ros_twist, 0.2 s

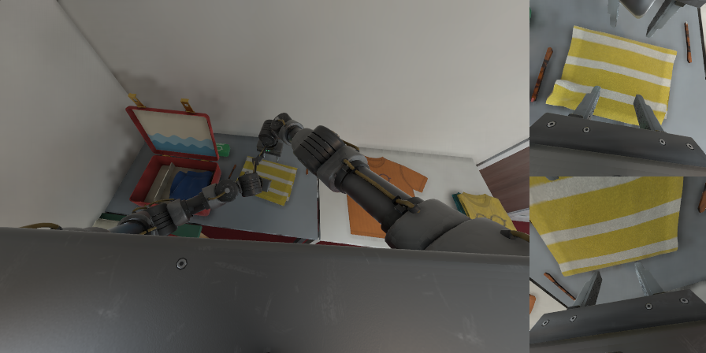R 624 3 87, 13 -3 -99, 25 97 0, 60. L 491 40 85, 52 -14 -84, -26 -97 0, 60. Base. Head 3 61. Camera 116 4 810, 48 3 -88, 5 -100 0

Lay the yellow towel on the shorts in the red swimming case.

right_twist: {linear: {x: 0.000, y: -0.002, z: -0.089}, angular: {x: 0.00, y: 0.00, z: 0.00}}
right_gripper: {position: 0.060}
left_twist: {linear: {x: 0.000, y: 0.001, z: -0.094}, angular: {x: 0.00, y: 0.00, z: 0.00}}
left_gripper: {position: 0.060}
cmd_vel: {linear: {x: 0.000, y: 0.000}, angular: {z: 0.00}}
head: {pan: 0.00, tilt: 0.00}
